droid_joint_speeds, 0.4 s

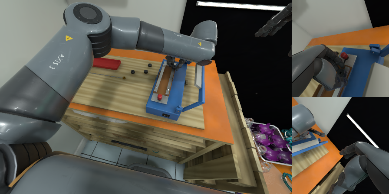R joints 47 92 -10 117 96 -84 28, 523 -304 320, 0 0 -100, 97 26 0, 96, tips 17 -13 122, 29 106 123, 6 107 125, -18 107 121. L joints 104 23 -94 80 77 -93 124, 632 -40 112, 0 0 -100, -69 -73 0, 26, tips 16 -25 124, 25 -68 125, 6 -68 124, -13 -41 58. Torso joints 594. Base. Camera 123 14 481, 59 12 -80, 19 -98 0

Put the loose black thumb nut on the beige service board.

[-0.01, 0.00, 0.00, 0.00, 0.00, 0.00, 0.00, 0.00, 0.000, 0.000, 0.000, 0.000, 0.000, 0.000, 0.000, 0.000, 0.000, 0.000, 0.000, 0.000, -0.21, 0.72, 0.05, 0.74, -0.54, 1.18, -1.58, 0.71, 0.001, -0.003, 0.001, 0.000, 0.000, 0.000, 0.000, 0.000, 0.000, 0.000, 0.002, 0.014, 0.001, 0.000, 0.000, 0.000]
